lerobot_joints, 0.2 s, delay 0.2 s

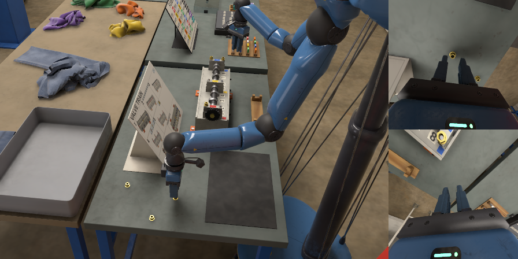R joints 15 27 86 0 -112 90, 572 -348 208, 1 0 -100, 97 -26 1, 19. L joints 41 11 79 0 -91 -15, 402 495 42, 0 1 -100, -43 90 1, 28. Torso joints 806. Base. Camera -83 1254 1057, 37 -68 -63, -86 -51 4
{"right_j1.pos": 15.1, "right_j2.pos": 27.3, "right_j3.pos": 85.7, "right_j4.pos": 0.1, "right_j5.pos": -112.1, "right_j6.pos": 89.8, "right_grip.pos": 21, "left_j1.pos": 40.7, "left_j2.pos": 11.3, "left_j3.pos": 79.4, "left_j4.pos": -0.4, "left_j5.pos": -90.6, "left_j6.pos": -15.1, "left_grip.pos": 30, "t1.pos": 805.9, "forward.pos": 0.0, "left.pos": 0.0, "turn_left.pos": 0.0}

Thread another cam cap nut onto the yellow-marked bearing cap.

{"right_j1.pos": 15.1, "right_j2.pos": 27.3, "right_j3.pos": 85.7, "right_j4.pos": 0.1, "right_j5.pos": -112.1, "right_j6.pos": 89.8, "right_grip.pos": 21, "left_j1.pos": 40.6, "left_j2.pos": 11.1, "left_j3.pos": 75.8, "left_j4.pos": -0.4, "left_j5.pos": -86.8, "left_j6.pos": -15.9, "left_grip.pos": 30, "t1.pos": 805.9, "forward.pos": 0.0, "left.pos": -0.1, "turn_left.pos": 0.0}
